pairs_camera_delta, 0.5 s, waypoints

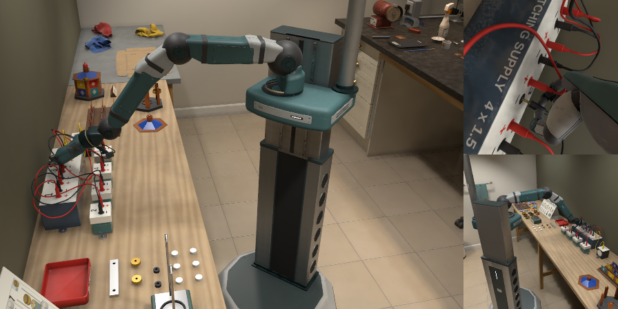R -610 15 1580, -73 17 66, -53 47 -71, 0, tips 18 35 106, 19 56 108, 6 45 62. Base. Camera 947, 1 -86 -50

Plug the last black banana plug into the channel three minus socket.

position x=+3 y=+3 z=+2 rotation rx=-2.1 ry=+1.5 rz=-0.4 thumb thumb_x=+1 thumb_y=+16 thumb_z=-8 index index_x=+2 index_y=-15 index_z=-10 middle middle_x=+0 middle_y=+0 middle_z=+1 | base forward=+0 left=+0 turn_left=+0.0
